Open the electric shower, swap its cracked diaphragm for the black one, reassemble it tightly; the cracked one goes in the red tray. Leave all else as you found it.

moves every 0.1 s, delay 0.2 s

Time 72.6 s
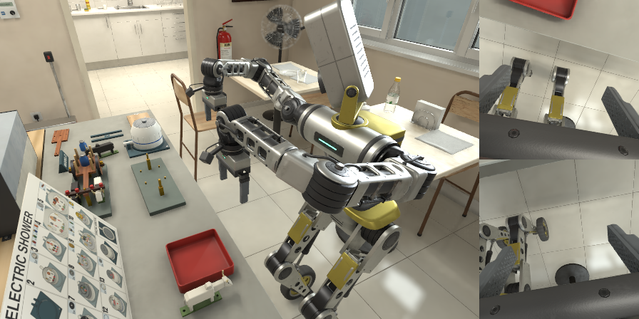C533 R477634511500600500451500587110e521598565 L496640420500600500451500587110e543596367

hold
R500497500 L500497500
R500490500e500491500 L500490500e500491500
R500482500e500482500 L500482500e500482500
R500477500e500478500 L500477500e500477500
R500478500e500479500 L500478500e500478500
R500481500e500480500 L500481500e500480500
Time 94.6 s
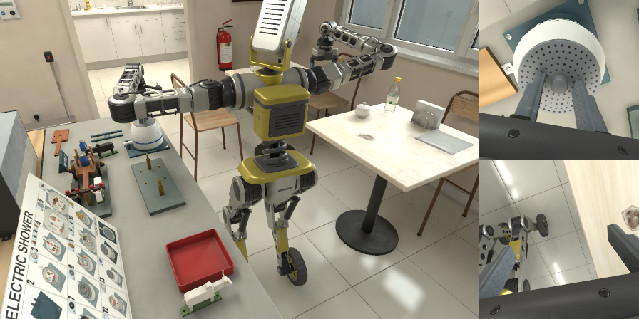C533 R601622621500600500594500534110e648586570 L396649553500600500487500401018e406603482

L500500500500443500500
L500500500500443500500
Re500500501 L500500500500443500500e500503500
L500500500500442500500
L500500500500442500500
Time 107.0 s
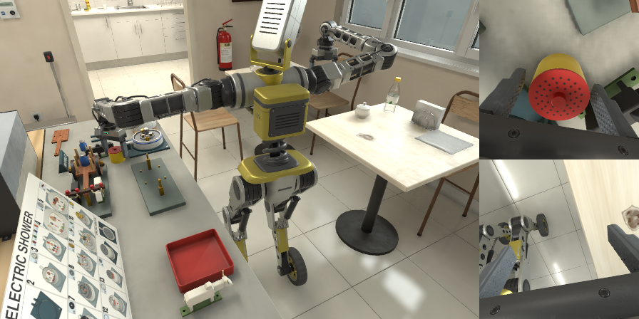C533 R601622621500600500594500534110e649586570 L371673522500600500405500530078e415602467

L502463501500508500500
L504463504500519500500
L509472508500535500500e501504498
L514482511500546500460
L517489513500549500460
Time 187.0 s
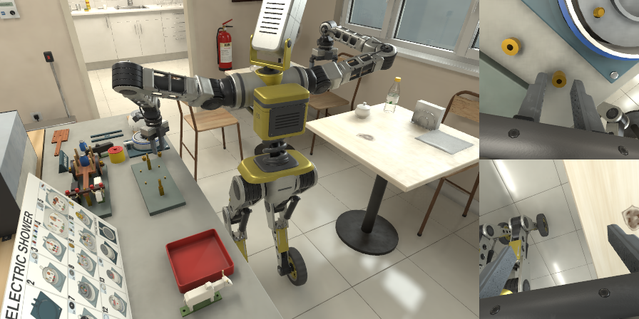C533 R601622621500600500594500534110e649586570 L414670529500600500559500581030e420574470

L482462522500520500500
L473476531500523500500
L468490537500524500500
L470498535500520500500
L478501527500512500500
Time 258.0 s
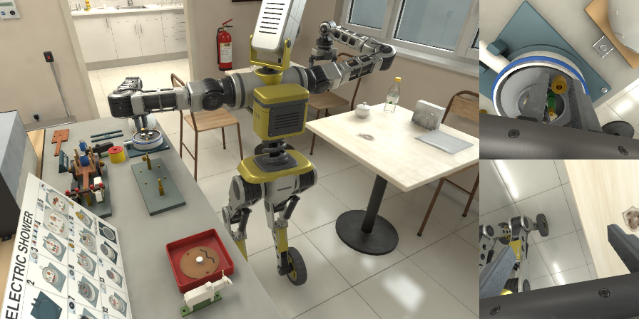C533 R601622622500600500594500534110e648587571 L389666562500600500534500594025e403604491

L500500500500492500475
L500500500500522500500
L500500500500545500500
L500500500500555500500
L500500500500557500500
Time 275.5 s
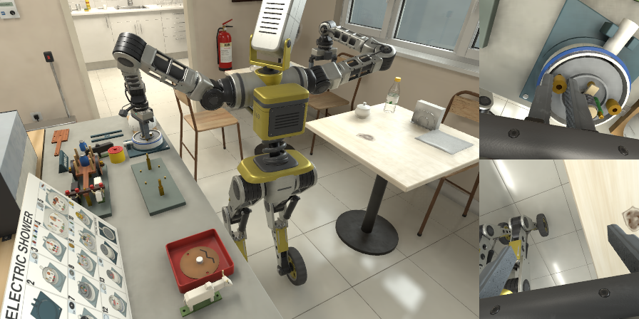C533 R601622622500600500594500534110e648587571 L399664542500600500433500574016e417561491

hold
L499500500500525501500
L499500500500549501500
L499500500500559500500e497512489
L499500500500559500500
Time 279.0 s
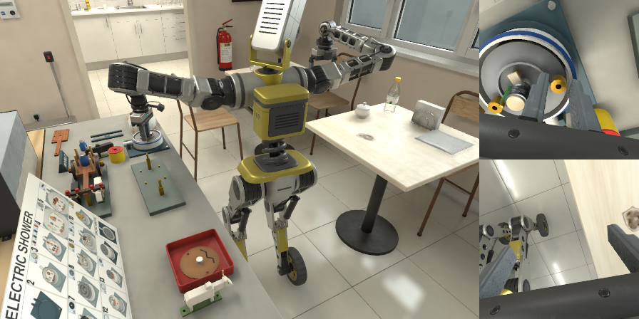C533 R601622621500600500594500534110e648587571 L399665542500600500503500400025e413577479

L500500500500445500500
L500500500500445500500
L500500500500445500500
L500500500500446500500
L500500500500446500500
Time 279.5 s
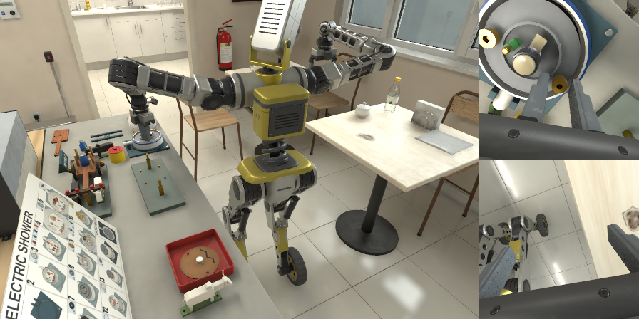C533 R601622621500600500594500534110e648587571 L399665542500600500587500450025e413574481

L500500500500445500500
L500500500500445500500
L500500500500445500500e501491507
L500500500500445500500
L500500500500446500500
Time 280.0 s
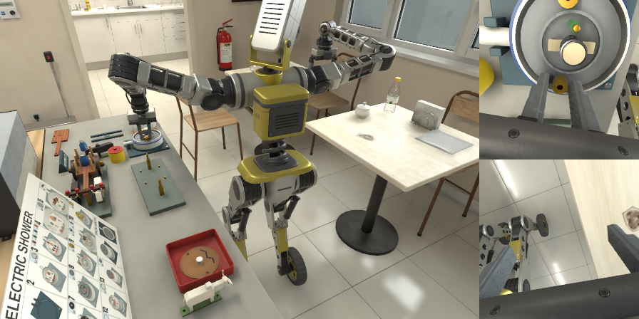C533 R601622621500600500594500534110e648587571 L399665542500600500588500548025e414571483

L500500500500446500500
L500500500500445500500
L500500501500445500500e503488509
L500500500500449500500
L500500500500468500500
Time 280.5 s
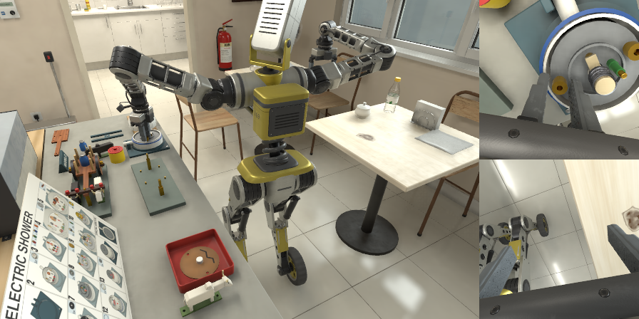C533 R601622621500600500594500534110e648587571 L399665542500600500516500599025e414567486

L500499500501492500475
L500500500500521500500
L500500500500543500500
L500500500500553500500
L500500500500555500500
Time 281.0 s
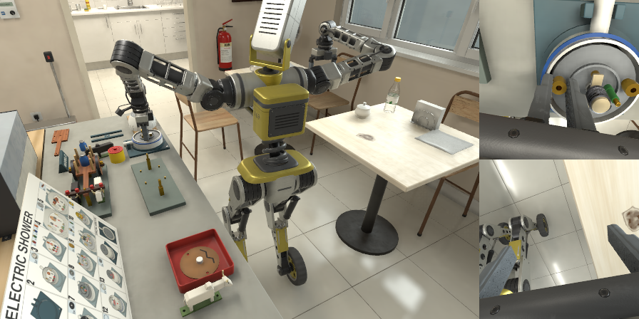C533 R601622622500600500594500534110e648587571 L399665542500600500489500599017e415566487

L500500500500555500500e498507494
L500500499500555500500
L500500499500555500500
L500500499500554500500
L500501499500554500500
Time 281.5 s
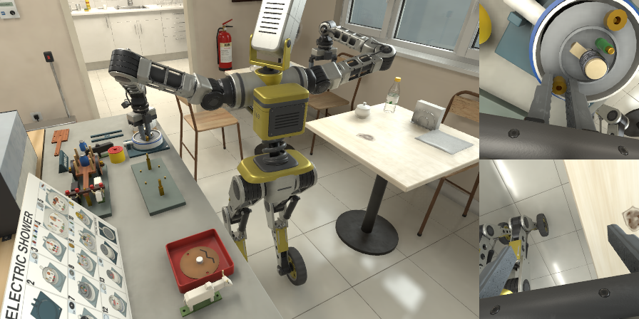C533 R601622622500600500594500534110e648587571 L399665542500600500579500561017e414571483

L500501499500555500500
L500501499499555500500
L499501499499555500500
L499501499500555500500
L499501499500554500500
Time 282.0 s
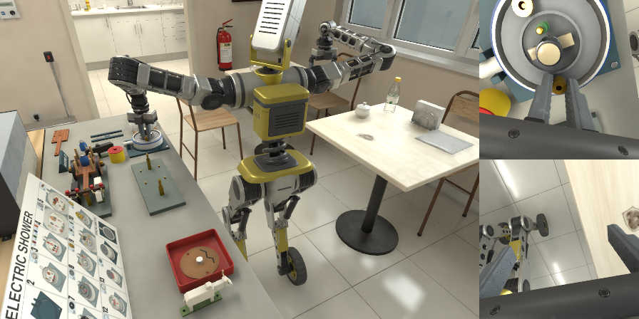C533 R601622622500600500594500534110e648587571 L399665542500600500594500465017e413575481

L499501499500554500500
L499501499500555500500
L499501499500555500500
L498501499500555500500
L498501499500555500500
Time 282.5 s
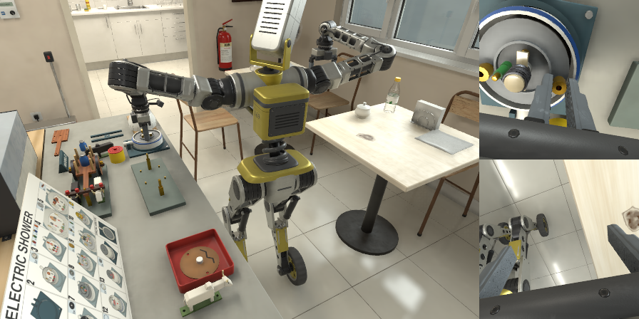C533 R601622622500600500594500534110e648587571 L399665542500600500519500402017e413577479

L498501500500554500500
L498501500500554500500
L498501500500551500500
L499501500500532500500
L499501500500512500500
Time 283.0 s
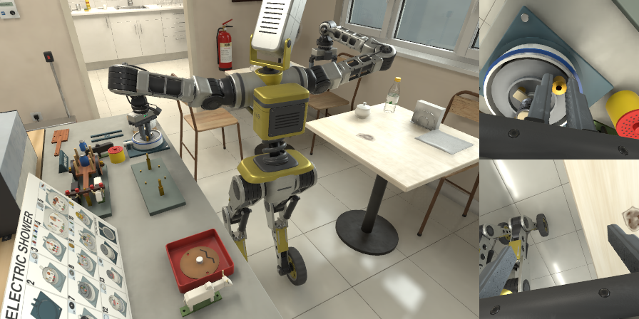C533 R601622621500600500594500534110e648587571 L399665542500600500427500432017e412579478

hold
hold
L499501500500477500510
L499500500500454501508
L499500500500445500500
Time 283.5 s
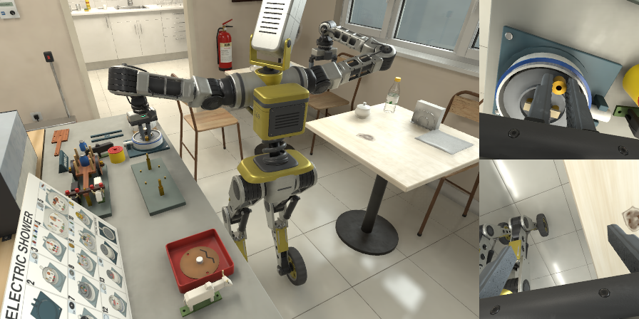C533 R601622621500600500594500534110e648587571 L399665542500600500417500444018e412579478

L500500501500445500500
L500500501500445500500
L500500500500445500500
L500500500500445500500e501492504
L500500500500445500500
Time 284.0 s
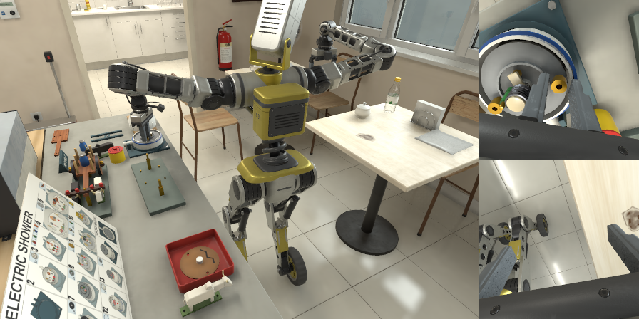C533 R601622622500600500594500534110e648587571 L399665542500600500503500400025e412578479

L500500500500445500500
L500500500500446500500
L500500500500446500500
L500500500500445500500
L500500500500445500500
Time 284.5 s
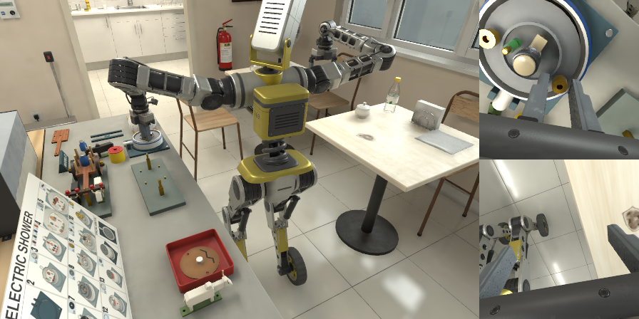C533 R601622621500600500594500534110e648587571 L399665542500600500581500441025e413575480

L500500500500445500500
L500500500500445500500
L500500500500446500500
L500500500500446500500e502491507
L500500500500445500500
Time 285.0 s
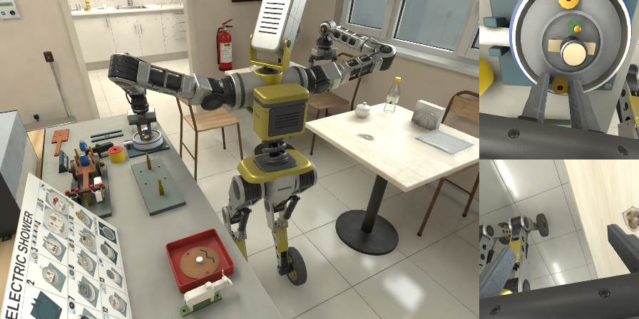C533 R601622622500600500594500534110e648587571 L399665542500600500588500548025e413572483

L501500500500445500500
L500500500500445500500
L500500500500446500500
L500500500500449500500
L500500500500468500500
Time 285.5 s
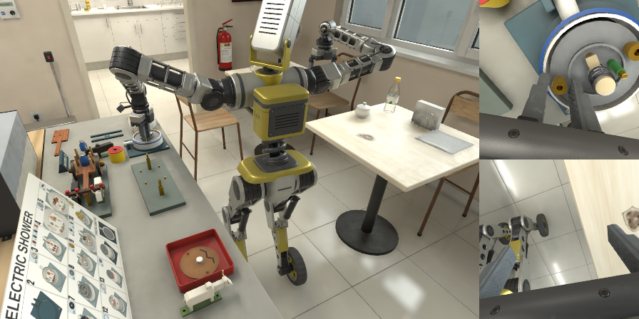C533 R601622621500600500594500534110e648587571 L399665542500600500505500600025e415567487

L500500500500492500475
L500500500500521500500e500501498
L500500500500543500500
L500500500500553500500
L500500500500555500500
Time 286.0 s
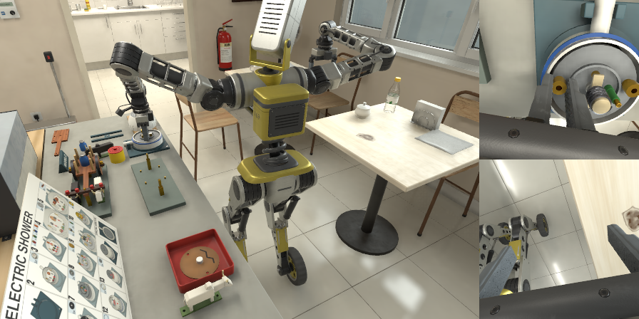C533 R601622622500600500594500534110e648588571 L399665542500600500489500599016e415567487

L500500500500555500500
L500500499500555500500
L500500499500555500500
L500500499500554500500
L500500499500554500500e499504498
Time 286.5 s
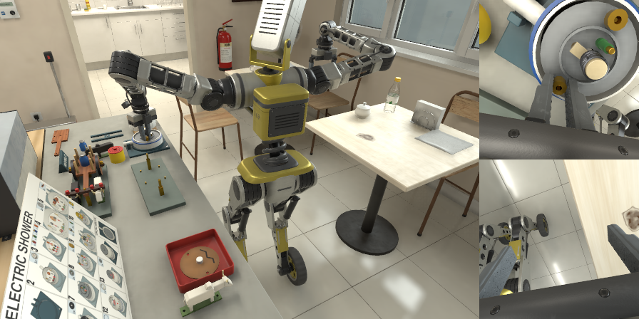C533 R601622622500600500594500534110e648588571 L399665542500600500579500561016e414572482

L500500499499555500500
L500500499499555500500
L499500499500555500500
L499500499500555500500
L499500499500554500500
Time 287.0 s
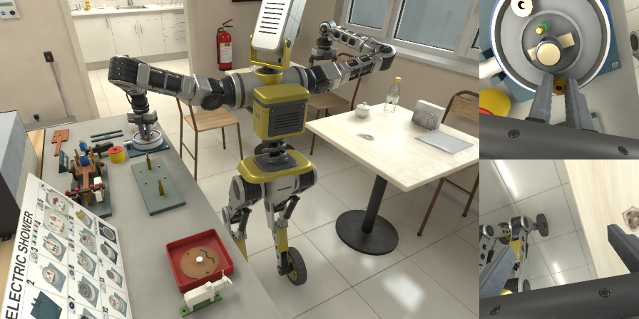C533 R601622622500600500594500534110e648587571 L399665542500600500594500465016e413575481

L499500499500554500500
L499500499500555500500
L499500499500555500500
L499500499500555500500
L499500500500554501500
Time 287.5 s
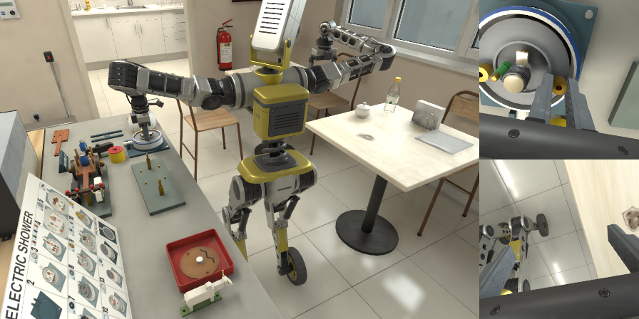C533 R601622622500600500594500534110e648587571 L399665542500600500519500402016e413578479

L499500500500554501500
L499500500500555500500
L499500500500551500500
L499500500500532500500
L499500500500512500500
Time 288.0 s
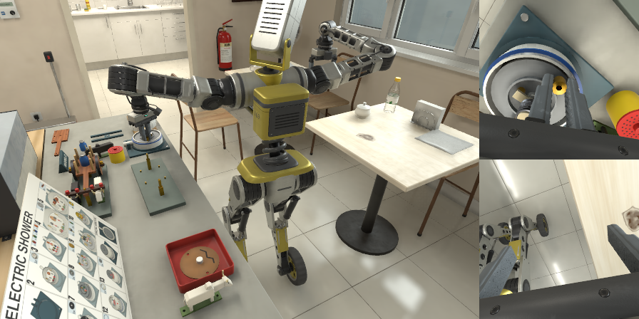C533 R601622621500600500594500534110e648587571 L399665542500600500427500432016e412580478

hold
hold
L499500500500477500510
L499500500500454500509
L500500500500445500500
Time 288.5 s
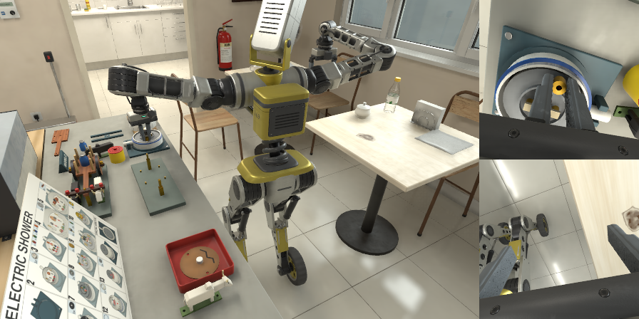C533 R601622621500600500594500534110e648587571 L399665542500600500415500447016e412580478

L500500500500445500500
L500500500500445500500
L500500500500445500500
L500500500500446500500
L500500500500446500500
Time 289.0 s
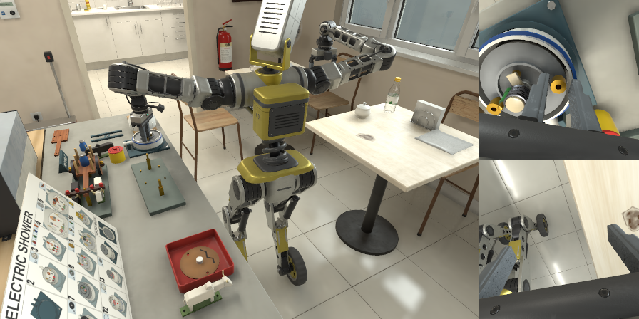C533 R601622622500600500594500534110e648587571 L399665542500600500503500400025e413578479

L500500500500445500500e501493505
L500500501500445500500
L501500500499445500500
L500499500500445500500
L500500500500446500500
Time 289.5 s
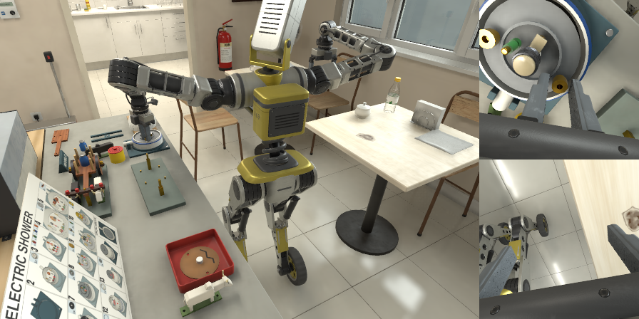C533 R601622622500600500594500534110e648587571 L399665542500600500587500450025e413575481

L500500500500446500500
L500500500500445500500
L500500500500445500500
L500500500500445500500
L500500500500445500500e501490507
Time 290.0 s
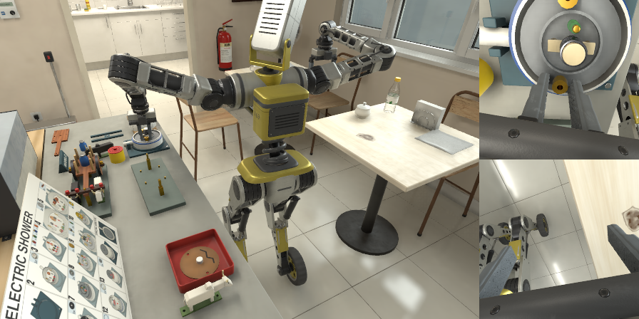C533 R601622622500600500594500534110e648587571 L399665542500600500588500548025e413572483

L500500500500445500500
L500500500500446500500
L500500500500446500500
L500500500500449500500
L500500500500468501500
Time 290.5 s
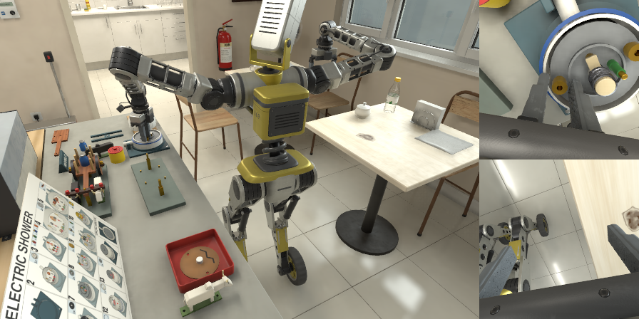C533 R601622622500600500594500534110e648587571 L399665542500600500516500599025e414568486

L500500500500492500475
L500500500500521500500
L500500500500543500500
L500500500500553500500
L500500500500555500500e499507495
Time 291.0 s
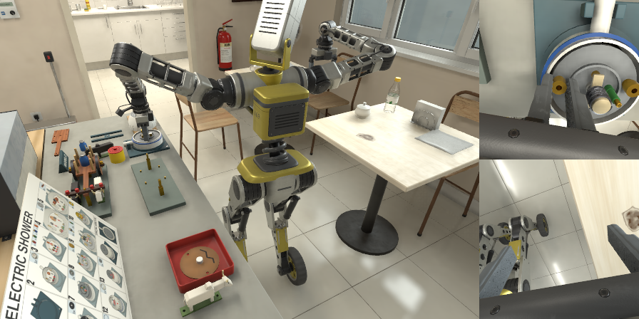C533 R601622622500600500594500534110e648587571 L399665542500600500489500599017e414568486

L500500500500555500500
L500500499500554500500
L500500499500554499500
L500500499500555500500
L500500499500555500500
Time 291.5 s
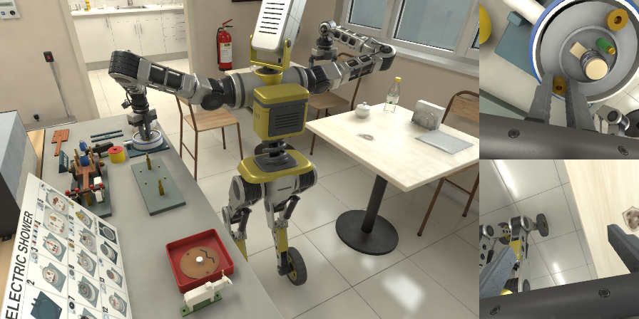C533 R601622622500600500594500534110e648587571 L399665542500600500579500562017e413572483

L500500499499555500500
L500500499499555500500
L499500499500555500500
L499500499500554500500
L499500499499554500500
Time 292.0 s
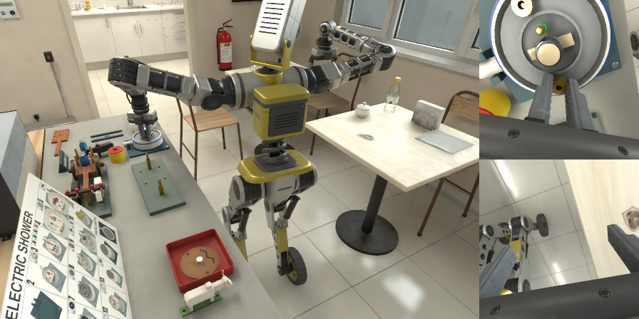C533 R601622622500600500594500534110e648587571 L399665542500600500594500465017e413575480

L499501499499555500500
L499501499500555500500
L499501499500554500500
L499500499500554500500
L499500499500555500500
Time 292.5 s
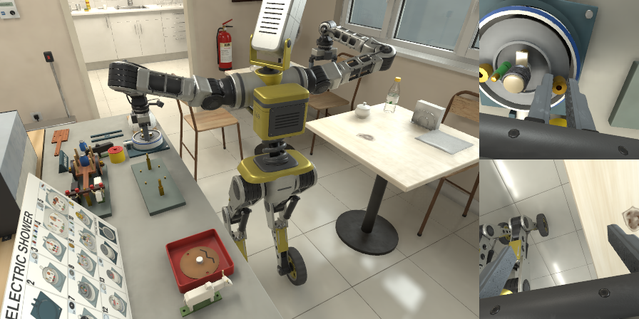C533 R601622622500600500594500534110e648587571 L399665542500600500519500402017e412578479

L499501500500555500500
L499501500500555500500
L499501500500551500500
L499500500500532500500
L499500500500512500500
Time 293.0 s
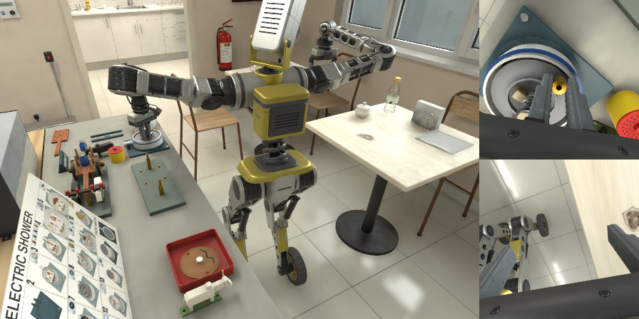C533 R601622621500600500594500534110e648587571 L399665542500600500427500432017e412580478

hold
hold
L499500500500477500510
L499500500500454500508
L500500500500445500500
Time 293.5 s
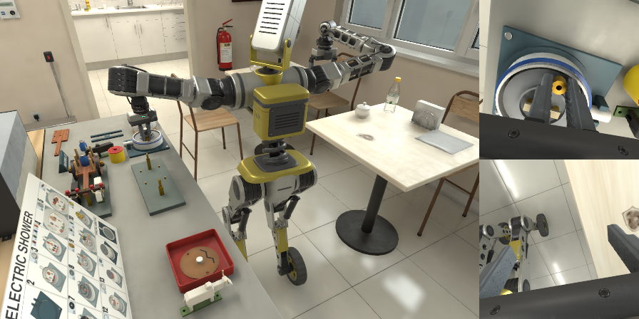C533 R601622621500600500594500534110e648587571 L399665542500600500417500444022e412580478

L500500500500445500500
L500500500500445500500
L500500500500445500500
L500500500500446500500e501493503
L500500500500446500500
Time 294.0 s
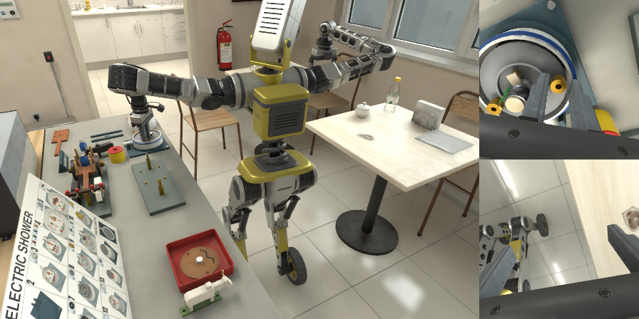C533 R601622622500600500594500534110e648587571 L399666542500600500503500400025e412578479

L500500501500445500500
L500500501500445500500
L500500500500445500500
L500500499500445500500
L500500500500446500500
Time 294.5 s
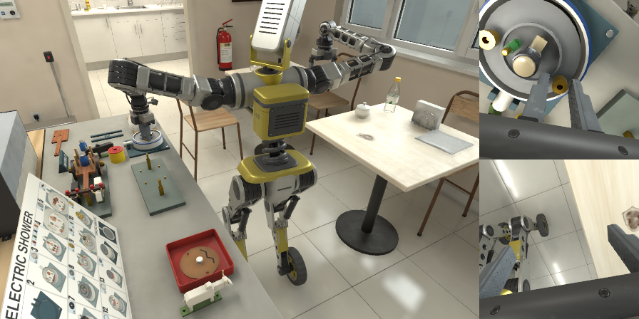C533 R601622622500600500594500534110e648587571 L399666542500600500587500450025e413575481

L500500500500446500500
L500500500500445500500
L501500500500445500500e501492506
L501500500500445500500
L500500500500445500500
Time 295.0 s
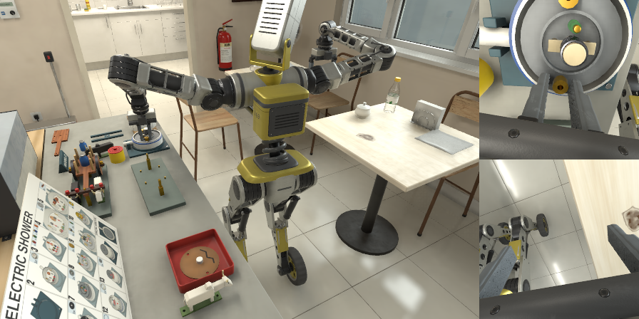C533 R601622621500600500594500534110e648587571 L399666542500600500588500548025e413572483

L500500500500446500500
L500500500500446500500
L500500500500445500500e502489508
L499500500501449500500
L500500500500468500500
